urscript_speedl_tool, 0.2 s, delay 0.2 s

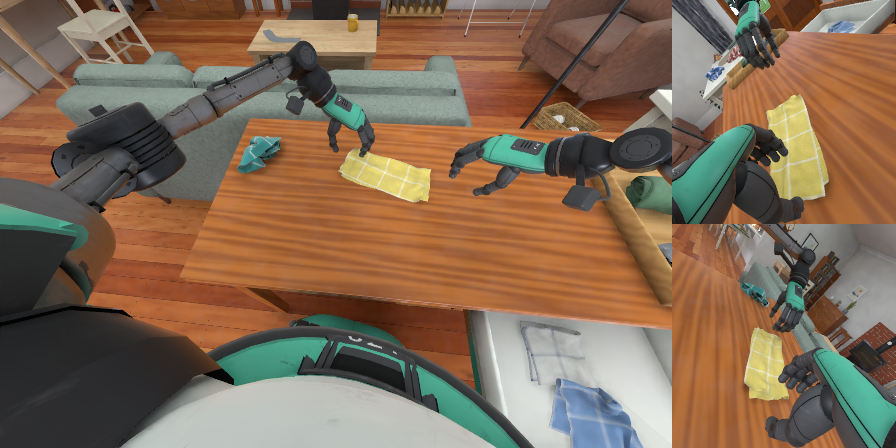R 269 385 313, -18 97 17, -71 -25 66, 45, tips 15 16 125, 21 77 126, 4 77 126, -12 78 122, -27 80 110. L 20 424 459, 2 100 -1, -97 2 23, 55, tips 15 -12 124, 21 -82 125, 4 -82 125, -13 -83 122, -28 -85 109. Base. Head 15 54. Camera 1277, -3 87 48, 100 3 0

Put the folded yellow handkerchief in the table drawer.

speedl(in_tool([0.000, 0.000, 0.000, 0.00, 0.00, 0.00]), a=5) # right
rq_move(134) # right
set_thumb([0.000, 0.000, 0.000]) # right
set_index([0.000, 0.000, 0.000]) # right
set_middle([0.000, 0.000, 0.000]) # right
set_ring([0.000, 0.000, 0.000]) # right
set_little([0.000, 0.000, 0.000]) # right
speedl(in_tool([0.000, 0.000, 0.000, 0.00, 0.00, 0.00]), a=5) # left
rq_move(107) # left
set_thumb([0.000, 0.000, 0.000]) # left
set_index([0.000, 0.000, 0.000]) # left
set_middle([0.000, 0.000, 0.000]) # left
set_ring([0.000, 0.000, 0.000]) # left
set_little([0.000, 0.000, 0.000]) # left
set_base([-0.009, -0.013, -0.28])
set_head([0.00, 0.00])
